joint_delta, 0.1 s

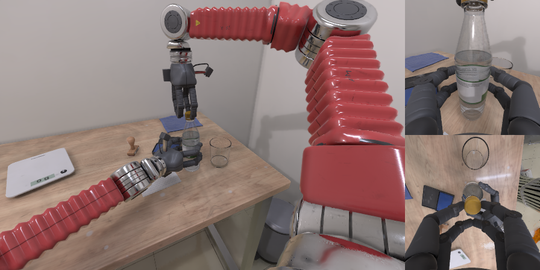R joints -15 127 34 95 -55 93 55, 470 -403 215, -1 0 -100, -86 51 1, 24, tips 18 -19 146, 18 21 146, -18 5 142, -18 -5 142. L joints 84 -11 -92 76 -144 7 -49, 459 -414 91, 12 -98 -13, -99 -13 0, 52, tips 18 35 146, 18 -33 146, -18 -33 146, -18 35 147. Torso joints 334. Camera 116 -70 404, 56 -67 -48, -77 -64 0

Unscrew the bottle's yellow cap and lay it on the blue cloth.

R495471535522477519260485t500524489i501463481m500479488r500520488 L502500499499502499501485t500486497i500520495m500520496r500477495
